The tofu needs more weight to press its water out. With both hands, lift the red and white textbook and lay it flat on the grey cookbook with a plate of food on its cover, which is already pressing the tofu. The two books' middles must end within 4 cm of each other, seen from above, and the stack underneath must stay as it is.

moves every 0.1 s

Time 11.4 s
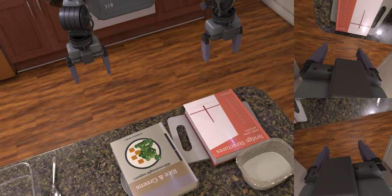C546 R436667442500600500405500468094e376585486 L541668456500600500405500468094e552591531

hold
B505502500
B517507500
B531513500
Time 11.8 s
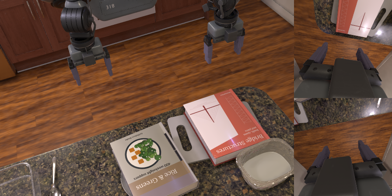C546 R439667439500600500405500468094e378585484 L544668453500600500405500468094e554591528

B539516500
B537516500
B527511500
B512505500
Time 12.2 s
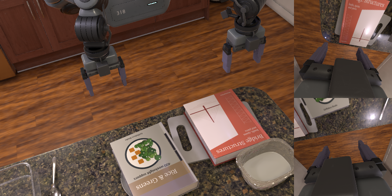C546 R450667426500600500405500468094e389585471 L555667441500600500405500468094e565591516

hold
hold
hold
hold
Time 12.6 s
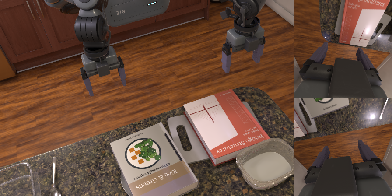C546 R449667427500600500405500468094e389585471 L554668441500600500405500468094e565591516

hold
hold
R507501499500500498500 L501501499498500501500
R515501497500499496500 L502504497496501502500
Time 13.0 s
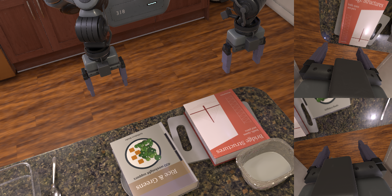C546 R452667427502600500405502468094e389586471 L555668441499600498405498468094e567591516

R528503496499498493500 L504508495493502504500
R541505494498498489500 L504512493489503506500
R549506493498498486500e506521482 L504514493486504508500
R553507492499498485500e508522481 L503515493485505509500e542528523
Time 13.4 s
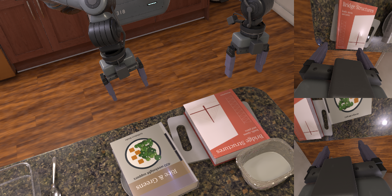C546 R470669423519598497408517465094e392591465 L556674438488598481405484475094e579596523

R554508491499498485500 L503516493485504509500
R554509491498497485500 L502516493485504508500
R554512492498497485500 L501516494484504508500
R553513492498498484500e514522486 L500515495484504509500
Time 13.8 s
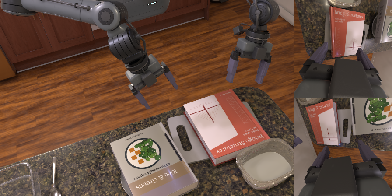C546 R494674419540592496415535460094e398601457 L557681435474588461407467486094e594609533

R552515493498498484500e514523487 L500515496485504509500
R549518493498497485500e515527486 L499516496485504508500
R546522493498497485500e514530486 L499515497485504508500
R542524493498498485500e513530488 L499514497486504508500
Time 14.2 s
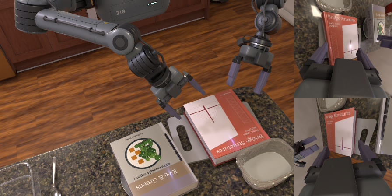C546 R515682415559580496427552456094e405612452 L556687433461574445412453501094e603621543

R533524495498498488500e510529490 L500512498488503507500
R523521496498499491500e506524493 L500509499491502505500
R514515497499499493500 L500505499494501503500
R507510499499499496500 L499504499496501502500
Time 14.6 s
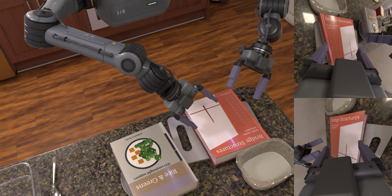C546 R524690414569572495434560453094e408622448 L556691433454564438415448509094e607629548

R503504500499500498500
R500502500
hold
hold
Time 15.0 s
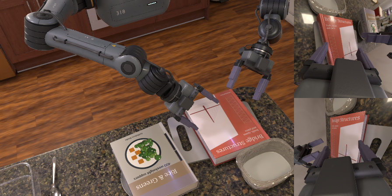C546 R524691414570572495435560453094e408623448 L556691433454563438415448510094e607630548

R500507500 L500507500
R501515500 L500515500
R501524501 L498524499500500501500
R502529501 L498529499
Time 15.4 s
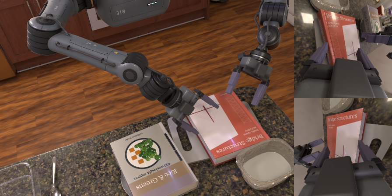C546 R525699414570572495435560453094e409627447 L556699432453563438416447510094e607632547

R502529501e506514498 L498528499e499508492
R502524501e505510499 L498524499
R501517500 L499517499
R501510500 L499511500
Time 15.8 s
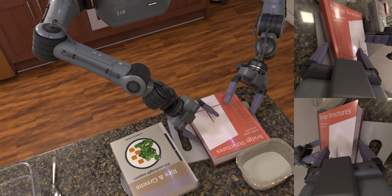C546 R525708414570572495435560453094e411633446 L555708432453563438416447510094e606636544

R501504500 L499504500
hold
hold
R501500501 L499500500
R507500504 L493500497
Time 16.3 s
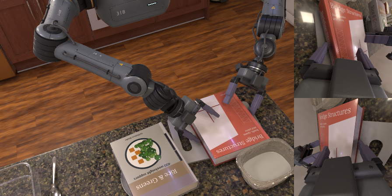C546 R526709414570572495435560453094e412633446 L554709432453562437416447510094e606637544

R513501507 L487500494
R515501507 L485500493
R519498510 L481499493
R521497511 L478498492
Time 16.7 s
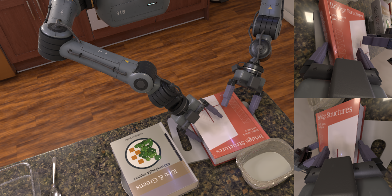C546 R528710415566575491430556455094e415633447 L553710431458566437413450506094e605636541

R522496512 L476497493
R521496512
L477496494
R521493513 L478494494497507507500
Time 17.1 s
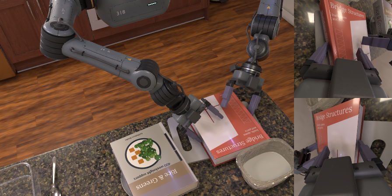C546 R528710414564577490429554455094e417632447 L553710430461567437412452504094e605635540

R521490513 L478491493
R521484514 L477485493
R521476514 L477477493
R522468514 L478469492
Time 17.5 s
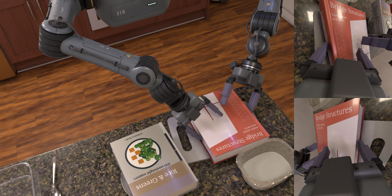C546 R528707415563577491429553455094e417630447 L552706431461568438412452503094e605634541

R523464514 L478466492
R522465514 L478466493
R521467514 L477469493
R521472514 L477474493
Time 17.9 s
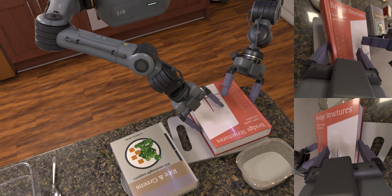C546 R528697416563577490428553455094e415625448 L552697432461568438412452503094e605631543

R522477513 L478478493
R522483514
L478490492
L478492492
hold
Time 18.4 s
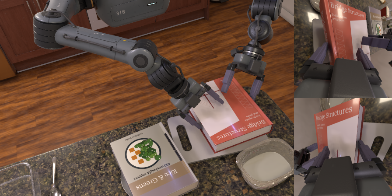C546 R528694416563577490428553455094e415624448 L552693432461568438412452503094e605629544

R522489512 L478491492
R522486512 L478487492
R521480512 L478482492
R520471511503495490500e498497500 L477473491
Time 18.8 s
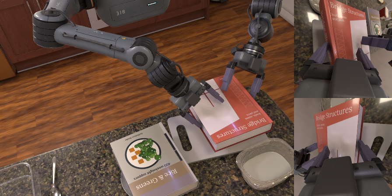C546 R528691416563577491429553455094e414623448 L552690432461568438413452503094e605629544

R517463509 L473465488495506506500
R507459501503495491500 L463460481
R495460494503494491500 L452462474494506506500e487487473
R486468487 L442469467494506506500e483488465
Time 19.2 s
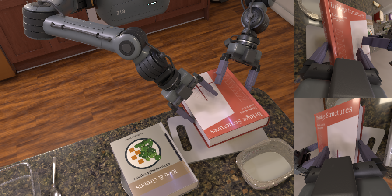C546 R520678410564576492430554454094e409616450 L544678426463568437412452501094e602622539

R481478484502494490500 L437478464494506506500e479494458
R480485483 L436485464e477499457
R480489483503494491500 L435489463494506507500e474501457
R480491482503494491500 L435491463e471503457
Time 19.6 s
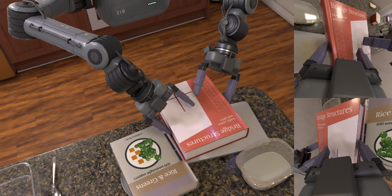C546 R501676398565576494431555452094e398616451 L525676414464568437412453499094e592617523

R479492482502494491500 L434491463494506506500e469505459
R480493482502494491500 L434492464494505506500e466506460
R480495482 L434493464e464508462
R480496482503494491500 L434493464495506507500e461509464
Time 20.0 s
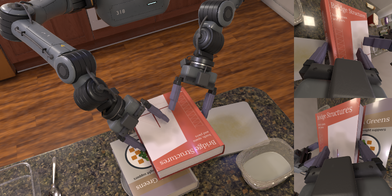C546 R483676385566575495433556451094e391617452 L507676402466569436411454498094e577616508

R481496483 L435493464
R485496486502494492500 L439493468494506506500
R493496490502493492500 L446493473494505506500
R503496497 L456492479
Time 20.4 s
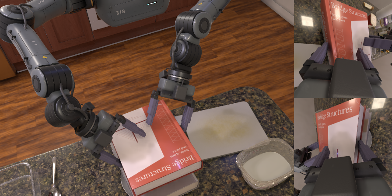C546 R468677375566575495434556450094e389618452 L492677392467569435411455496094e561618497

R510497503 L465494485
R517503508 L471500489
R521511510 L475507492
R522512512 L476509494
